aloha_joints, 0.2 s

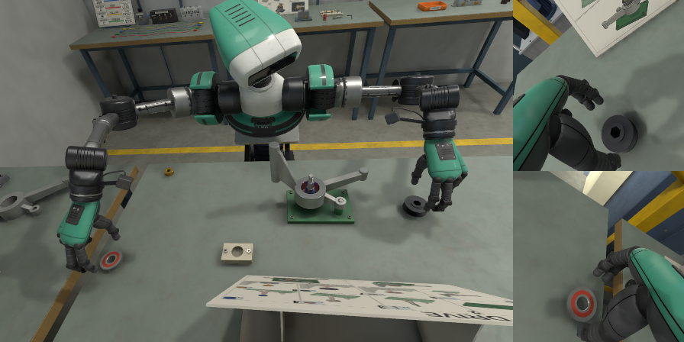R joints 131 55 -97 79 -104 73 -139, 701 -349 55, 0 0 -100, 96 -26 0, 66, tips 15 6 125, 24 87 126, 6 87 126, -10 40 67, -21 39 60. L joints 117 88 -71 110 82 -80 26, 540 413 66, 0 1 -100, -100 -8 0, 70, tips 15 -4 125, 24 -88 125, 7 -89 126, -10 -40 66, -21 -39 59. Torso joints 86. Base. Camera 980 77 573, -72 -11 -69, -6 99 -9
[2.034, 1.539, -1.245, 1.920, 1.429, -1.389, 0.458, 0.73, 0.015, -0.004, 0.125, 0.024, -0.088, 0.125, 0.007, -0.089, 0.126, -0.010, -0.040, 0.066, -0.021, -0.039, 0.059, 2.289, 0.958, -1.695, 1.387, -1.821, 1.273, -2.421, 0.69, 0.015, 0.006, 0.125, 0.024, 0.087, 0.126, 0.006, 0.087, 0.126, -0.010, 0.040, 0.067, -0.021, 0.039, 0.060, 0.086, 0.000, 0.000, 0.000]

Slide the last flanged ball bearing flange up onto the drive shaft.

[2.035, 1.539, -1.245, 1.920, 1.429, -1.389, 0.458, 0.73, 0.015, -0.004, 0.125, 0.024, -0.089, 0.125, 0.007, -0.089, 0.126, -0.010, -0.040, 0.066, -0.021, -0.039, 0.059, 2.258, 0.977, -1.701, 1.410, -1.832, 1.241, -2.404, 0.68, 0.015, 0.006, 0.124, 0.024, 0.087, 0.126, 0.006, 0.087, 0.126, -0.010, 0.040, 0.066, -0.021, 0.039, 0.059, 0.086, 0.000, 0.000, 0.000]
